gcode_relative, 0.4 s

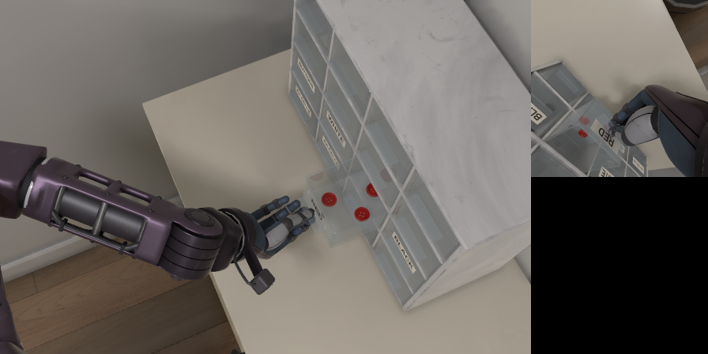R 241 -516 917, 18 -97 -18, -4 18 -98, 0, tips 12 34 104, 18 43 106, 2 44 105, -11 42 101, -23 40 92. Camera 3 -353 1689, 37 -16 -91, -40 -92 0

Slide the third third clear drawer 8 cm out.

G91 G1 X0.6 Y2.1 Z0.0
